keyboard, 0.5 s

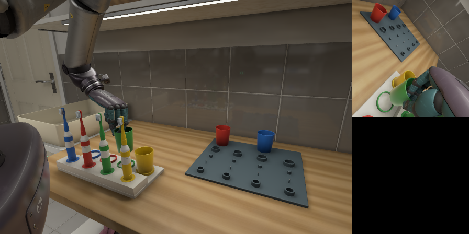R -188 222 584, 2 99 -15, 95 -7 -29, 0, tips 14 37 125, 21 52 125, 5 53 125, -10 40 66, -21 39 60. Base. Camera 351, -1 29 96, 100 3 0

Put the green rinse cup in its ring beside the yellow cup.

> a1 f15 x1
